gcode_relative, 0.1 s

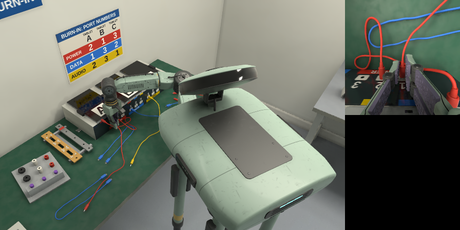R 668 229 52, -2 0 -100, -44 90 0, 10. Base. Camera -450 467 1125, 66 -34 -67, -45 -89 1

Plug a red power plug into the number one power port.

G91 G1 X1.1 Y1.2 Z0.1 A0.0 B0.0 C0.0 S0.0
